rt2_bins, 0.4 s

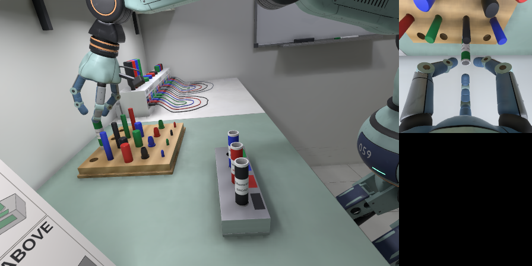R 769 16 129, 41 0 -91, 45 87 21, 35, tips 0 -26 146, 23 13 147, -22 12 147. Base. Camera 475 514 277, 6 -91 -41, -100 -3 -9

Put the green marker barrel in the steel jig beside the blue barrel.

0 128 128 110 128 128 128 208 128 132 128 125 126 128 131 127 128 128 128 128
